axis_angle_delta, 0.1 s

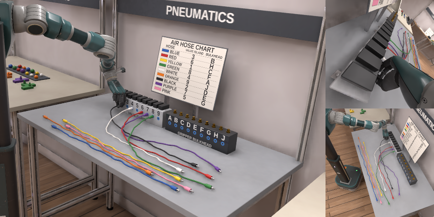R 380 -565 49, 3 3 -100, -85 -52 -4, 5, tips 14 36 123, 25 58 126, 3 55 125, -10 40 60, -21 40 54. Base. Camera -1568 -289 714, 91 -25 -32, -24 -97 6

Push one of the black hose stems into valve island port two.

position: 1.2 -1.1 0.4; rotation: -0.13 -0.26 -0.96 2.6; gripper: 0.0; thumb: 0.6 3.7 -2.0; index: -0.6 -2.2 -1.0; middle: 0.1 -1.8 -1.1; ring: 0.0 0.1 -0.3; little: 0.0 0.1 -0.2
base: 0.0 0.0 0.0
